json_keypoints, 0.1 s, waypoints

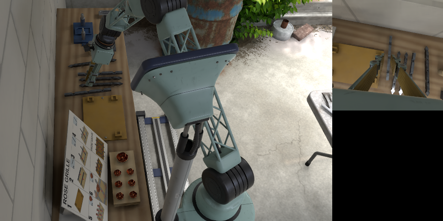R 753 465 850, -3 32 -95, 100 4 -2, 25. Base. Camera -533 453 2185, 61 -19 -77, -17 -98 11
{"arm": {"points": [756.7, 426.4, 963.4, 730.8, 463.7, 850.1, 775.8, 465.6, 849.4]}, "base": [0.0, 0.0, 0.000]}

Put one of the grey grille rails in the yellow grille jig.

{"arm": {"points": [761.9, 442.6, 928.6, 737.1, 482.1, 815.8, 782.0, 484.4, 815.7]}, "base": [-0.5, 0.1, -0.001]}
